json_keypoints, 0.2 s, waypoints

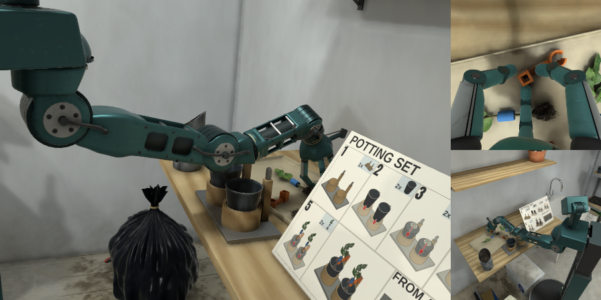R 789 -135 908, 35 -17 -92, -80 -57 -20, 34, tips 0 -25 152, 22 13 152, -22 13 152. Base. Camera -228 -717 1367, 68 66 -32, 71 -70 7
{"arm": {"points": [747.3, -114.1, 1018.6, 810.7, -119.6, 913.4, 768.0, -150.1, 902.9], "thumb": [0.0, -24.6, 152.1], "index": [22.0, 12.7, 152.4], "middle": [-21.8, 12.6, 152.2]}, "base": [0.0, 0.0, 0.000]}

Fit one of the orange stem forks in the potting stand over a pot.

{"arm": {"points": [747.4, -114.0, 1018.6, 806.0, -122.9, 912.2, 772.7, -146.7, 904.0], "thumb": [0.0, -16.6, 152.1], "index": [15.0, 8.7, 152.4], "middle": [-14.8, 8.6, 152.2]}}
